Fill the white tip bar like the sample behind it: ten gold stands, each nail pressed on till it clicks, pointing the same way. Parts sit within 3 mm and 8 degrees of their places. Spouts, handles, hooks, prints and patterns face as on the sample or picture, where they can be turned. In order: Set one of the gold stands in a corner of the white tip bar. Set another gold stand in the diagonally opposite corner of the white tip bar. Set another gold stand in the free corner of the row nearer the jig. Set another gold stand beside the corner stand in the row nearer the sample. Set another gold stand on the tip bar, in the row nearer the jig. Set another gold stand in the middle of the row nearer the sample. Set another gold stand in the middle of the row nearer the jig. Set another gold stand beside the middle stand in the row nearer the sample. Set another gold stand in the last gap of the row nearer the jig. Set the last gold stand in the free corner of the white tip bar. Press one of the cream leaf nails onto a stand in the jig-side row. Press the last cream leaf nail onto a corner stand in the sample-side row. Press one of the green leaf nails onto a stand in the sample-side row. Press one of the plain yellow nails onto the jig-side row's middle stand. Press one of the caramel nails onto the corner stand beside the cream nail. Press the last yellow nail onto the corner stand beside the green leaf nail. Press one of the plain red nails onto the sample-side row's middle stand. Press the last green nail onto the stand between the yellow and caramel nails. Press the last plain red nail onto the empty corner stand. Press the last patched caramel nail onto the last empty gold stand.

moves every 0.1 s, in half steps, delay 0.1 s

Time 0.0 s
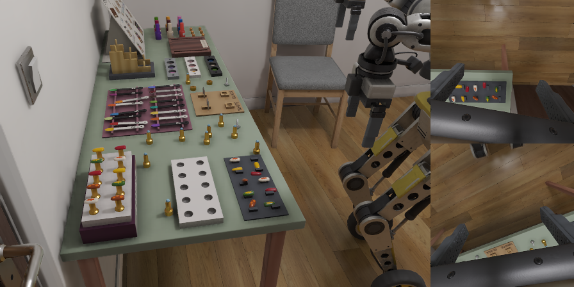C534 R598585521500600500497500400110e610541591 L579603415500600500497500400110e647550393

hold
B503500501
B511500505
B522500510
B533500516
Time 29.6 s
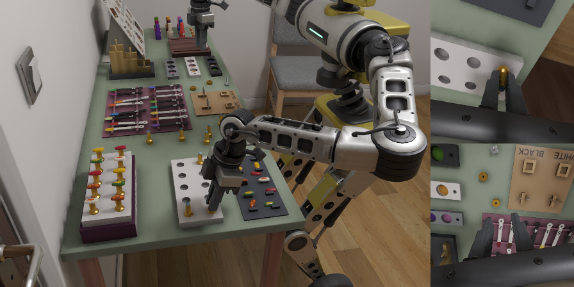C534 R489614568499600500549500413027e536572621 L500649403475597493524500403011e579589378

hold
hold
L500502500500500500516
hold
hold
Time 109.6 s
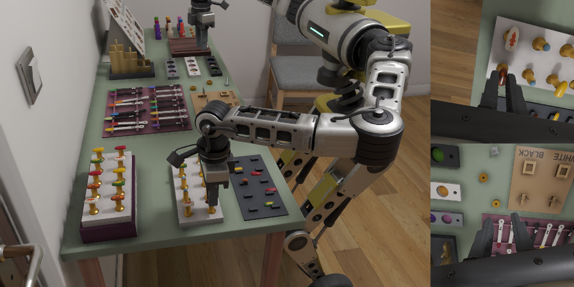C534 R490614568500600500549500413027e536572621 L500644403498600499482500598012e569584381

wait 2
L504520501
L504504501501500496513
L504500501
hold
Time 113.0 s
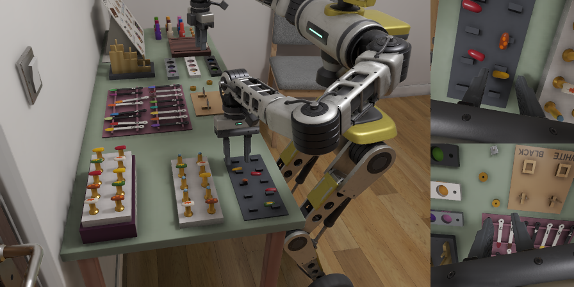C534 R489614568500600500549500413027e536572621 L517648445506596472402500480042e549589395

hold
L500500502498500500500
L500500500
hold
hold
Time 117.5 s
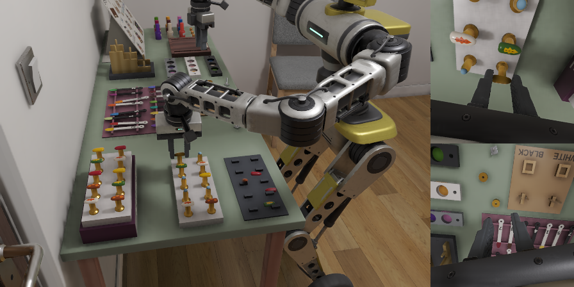C534 R490614568500600500549500413027e536572621 L478644447496599516401498483028e542589402

L504540499
L504546499
hold
hold
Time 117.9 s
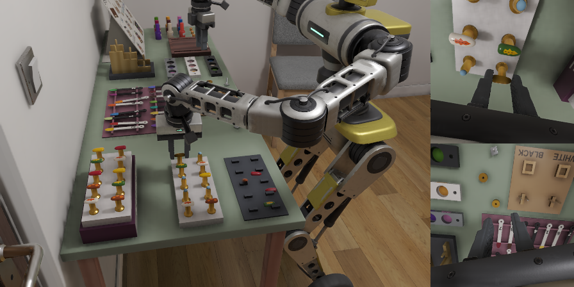C534 R490614568500600500549500413027e536572621 L478645446495599516401497483028e543589402

L504524501
L502506500497500495512
L502502500
hold
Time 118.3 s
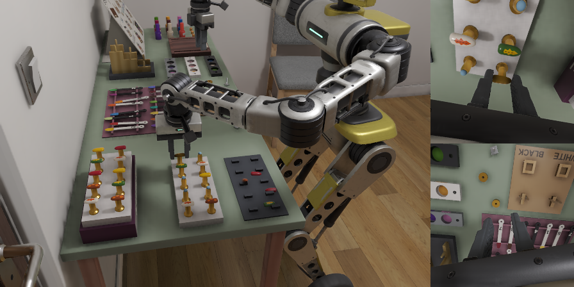C534 R489615568500600500549500413027e536572621 L478645446496599515401499483039e542589402

hold
L502496500
L506480499
L517462492498502500500
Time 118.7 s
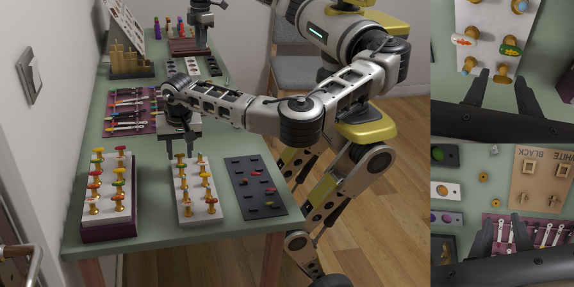C534 R489614568500600500549500413027e536572621 L479644446497599515401499483040e542589402

L549468483496502499503e527478464
L579484473494502499500
L594494465492502497500
L598498466492504497500
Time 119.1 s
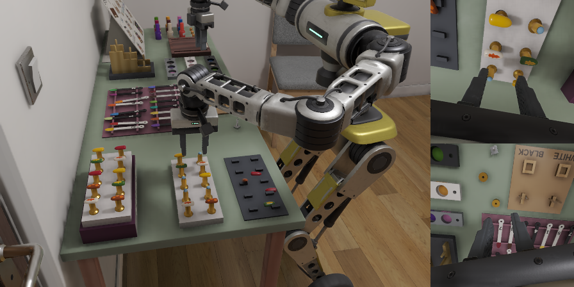C534 R489614568500600500549500413027e536572621 L491639442497599511401499485043e549586394

L598500466492504497500
L598502466492504497500
L598502466492504497500
L598500466492504497500
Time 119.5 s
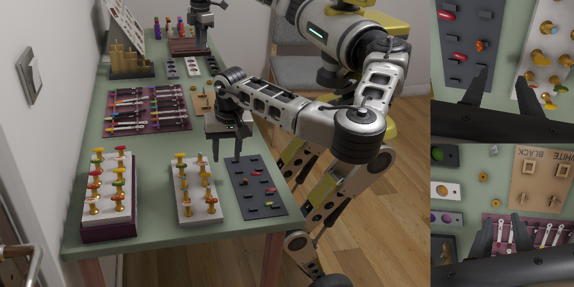C534 R489614568500600500549500413027e536572621 L514638434499600505401499488043e567585381

L598500466492502497500e579488467
L594506465494502497500e583486471
L579526471496502499500
L557546480496502499500
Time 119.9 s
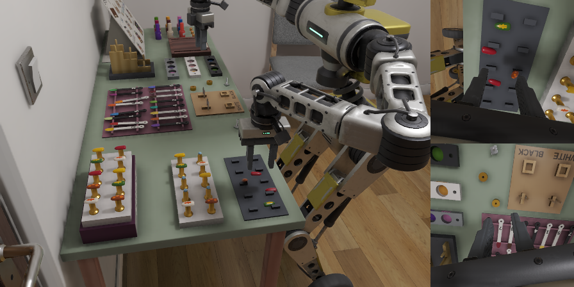C534 R489614568500600500549500413027e536572621 L534641427499600500401499489043e585583375

L532550490
L510542497500500498500
L500524500
L498508500
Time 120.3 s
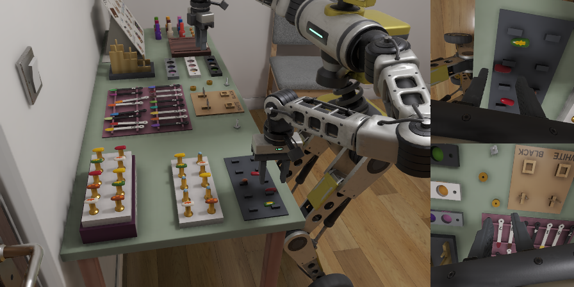C534 R489614568500600500549500413027e536572621 L538649426500600500401500490043e588585375

hold
hold
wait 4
L500512500
L500526500
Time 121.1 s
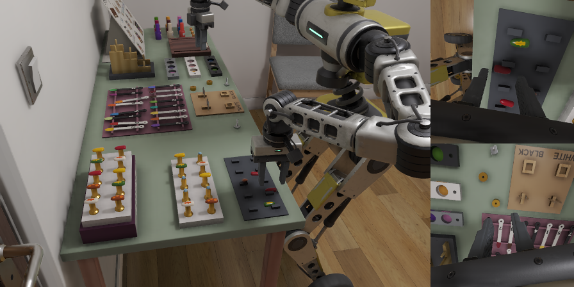C534 R489614568500600500549500413027e536572621 L538650425500600500401500490043e588585375

L500530500
L500524500
L500514500
L500508500
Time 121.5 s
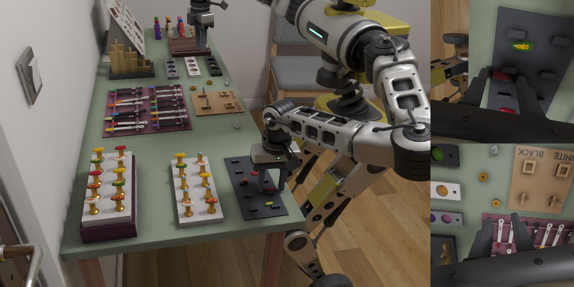C534 R489614568500600500549500413027e536572621 L538655425501600500401501490043e587587375

hold
hold
hold
L500500500500500500460
L500500500500500500460
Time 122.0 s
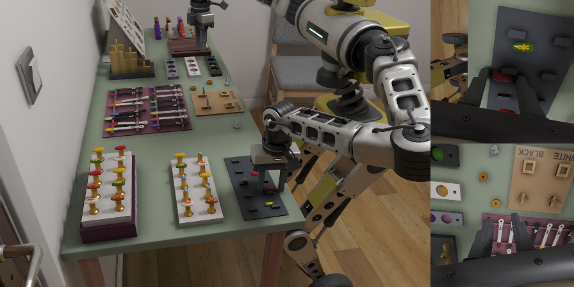C534 R489614568500600500549500413027e536572621 L538655425500600500401500490040e587587375

L500502500500500500460
hold
L498486500
L496462501
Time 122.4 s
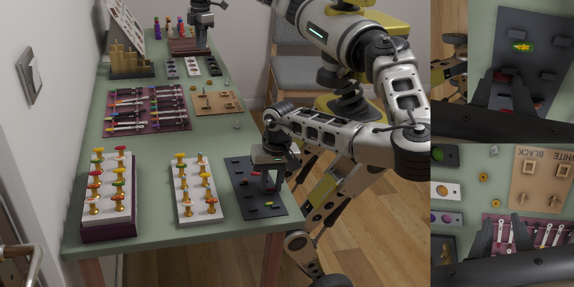C534 R489614568500600500549500413027e536572621 L538655425500600500401500490028e587587375

L484438502500498500500
L466424499
L437432499500496500500
L413458500500496500500e431488518
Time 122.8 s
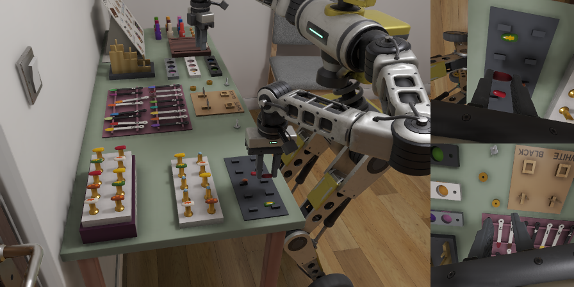C534 R489614568500600500549500413027e536572621 L532642425500600500401500489028e585584375

L397482499500496500500e422494525
L393496499500496500500e423500529
L393500499500496500500e422500535
L391502497498496502500
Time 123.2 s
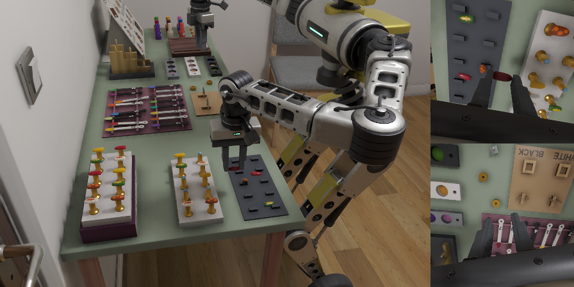C534 R489614568500600500549500413027e536571621 L510638425501600500401501485028e569583380

L393502497498496502500
L397506497500496502500
L413512498
L442522498
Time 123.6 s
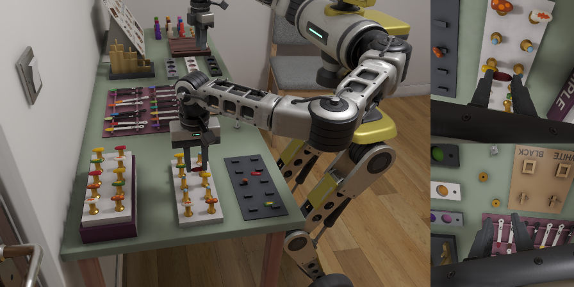C534 R489614568500600500549500413027e536572621 L486639425501600500402501482028e550584393

L468520497
L488512498
hold
hold
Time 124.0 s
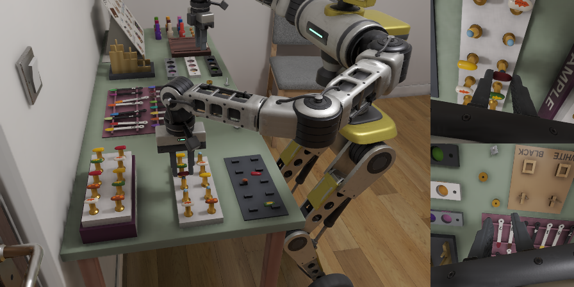C534 R489614568500600500549500413027e536572621 L482641424500600500402500482028e548585395

hold
L500510498
L502518498
L502520498
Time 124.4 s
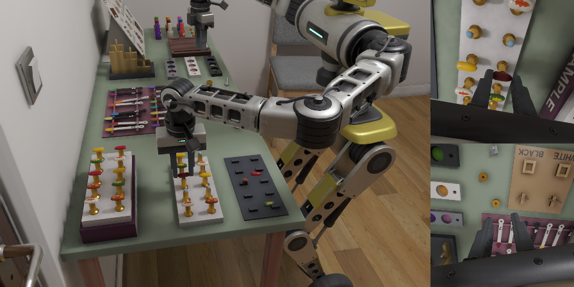C534 R489614568500600500549500413027e536572621 L482643424500600500402500482028e548586395

L500518500
L500522500
L500530500
L500536500
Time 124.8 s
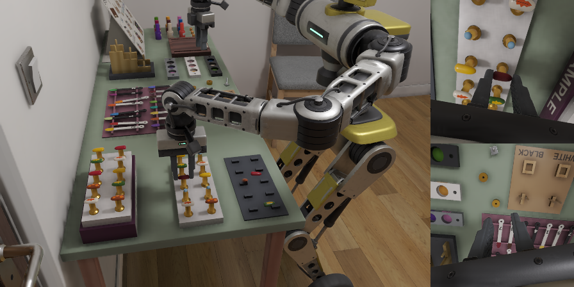C534 R490614568500600500549500413027e536572621 L482644424500600499402499482028e548586395

L502542500
L502542500
hold
hold
L502522500
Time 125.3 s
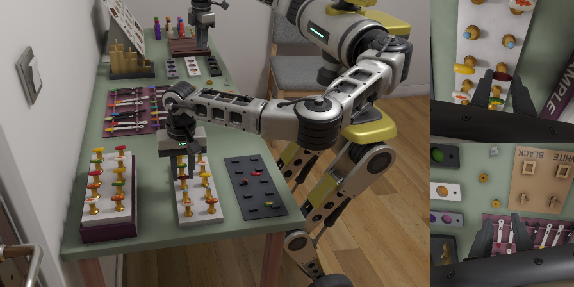C534 R490614568500600500549500413027e536572621 L482644424499600499402499482028e548587395

L502506500500500498513
L502502500
hold
hold
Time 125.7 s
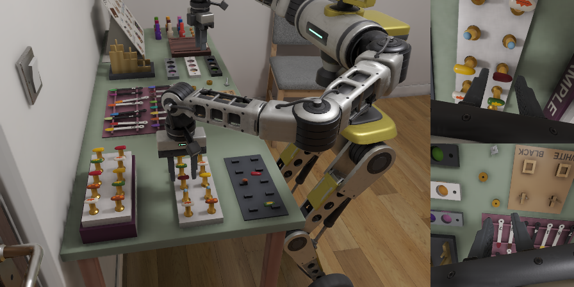C534 R489614568500600500549500413027e536572621 L482645424500600499402500482041e548587395

L502494500
L508478497
L521462495500498500500e517478482
L552468489500496500500e540480463
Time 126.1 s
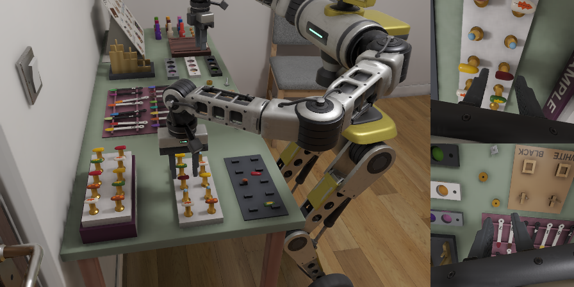C534 R489614568500600500549500413027e536572621 L484640424500600499402500482041e550584393

L583484482500496498500e566490447
L600496476500496498500e581496443
L604498477500496500500
L606500479500494498500
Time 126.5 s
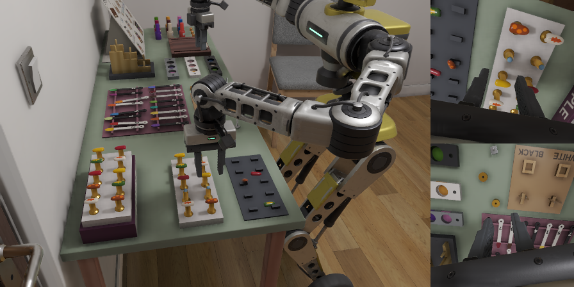C534 R489614568500600500549500413027e536572621 L501638420500600499402500479041e561583385

L604500479502494498500
L604502477502496498500
L600506478500496498500
L583526482
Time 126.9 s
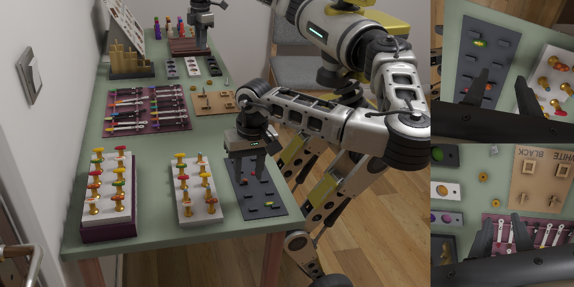C534 R489614568500600500549500413027e536572621 L524638415500600500403500476041e581582376

L563548487500498500500
L536554491
L513544496
L500526500
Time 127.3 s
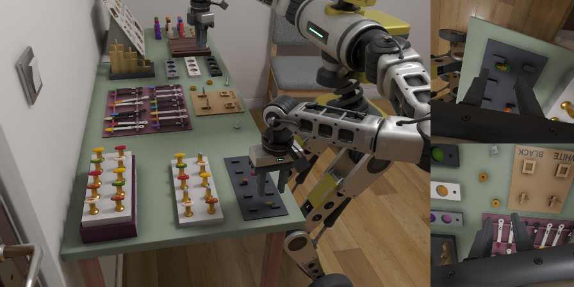C534 R489614568500600500549500413027e536572621 L535647413500600500403500474041e595582374

hold
hold
hold
L500512500
L500524500
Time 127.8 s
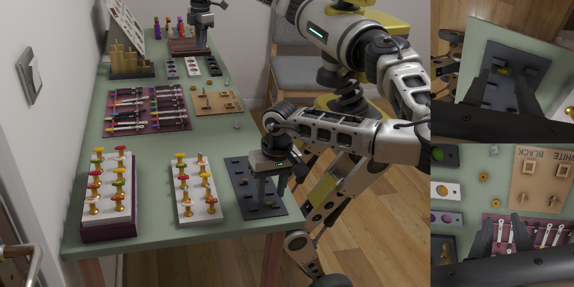C534 R489614568500600500549500413027e536572621 L535650413500600500403500474041e595584374

L500528500
L500524500
L500516500
L500508502500500500460
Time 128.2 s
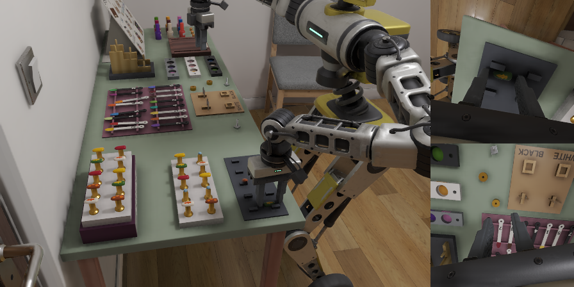C534 R489614568500600500549500413027e536572621 L535655413500600500403500474041e594585374

hold
hold
hold
L500498500500498500500
L500486500500482500500
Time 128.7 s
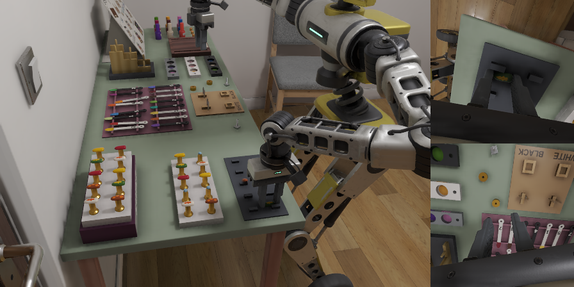C534 R489614568500600500549500413027e536572621 L535655413500600500403500474028e594585374

L498472500500462500500
L496462499500444500500
L492458499500430500500e496486499
L488460500500424500500e492486499
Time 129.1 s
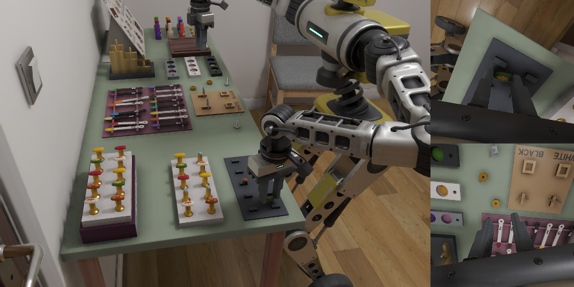C534 R489614568500600500549500413027e536572621 L535650413500600500413500451028e594584374

L484464502500422500500
L482470501500422498500
L478472501500422500500
L474478500500422500500
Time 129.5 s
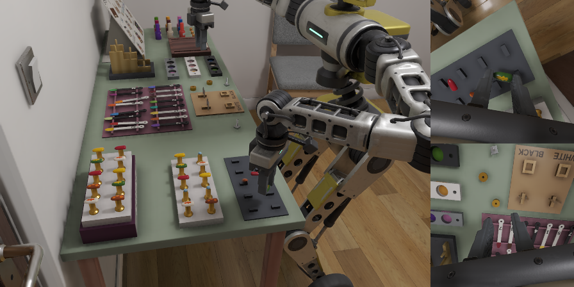C534 R489614568500600500549500413027e536572621 L531642413500600500461500408028e591582374

L472484500500422500500
L469488502500424500500
L467492501500424500500
L465496501500422502500e471494506
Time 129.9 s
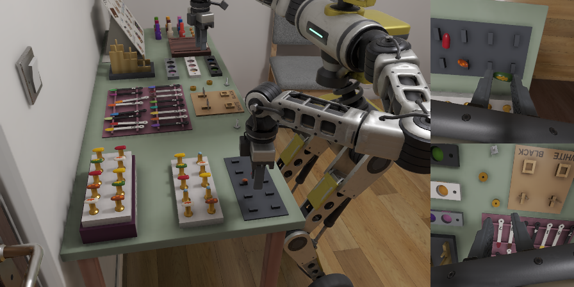C534 R489614568500600500549500413027e536572621 L526638413501600500510500401028e586583375

L467500501500422500500e473498506
L465498501500422500500e471502508
L465500501500422500500
L464500501498422502500
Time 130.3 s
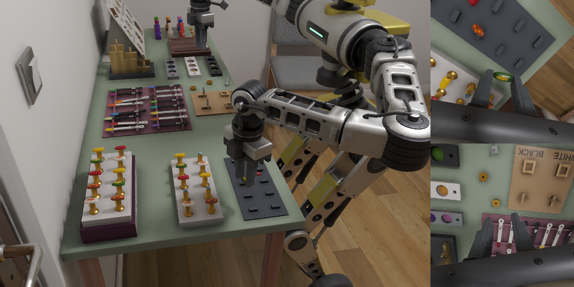C534 R489614568500600500549500413027e536572621 L517638414501600500569500427028e578583377

L464502501498422502500
L461502503500422500500
L457502502500422500500
L453502501500426502500e461500517
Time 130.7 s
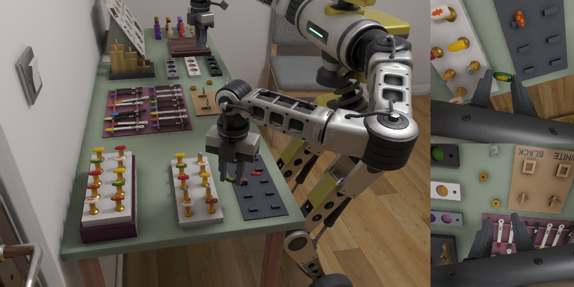C534 R489614568500600500549500413027e536572621 L510638414500600500595499470028e573584379

L453506501500432502500
L457514502500456500500
L465520501
L482514499
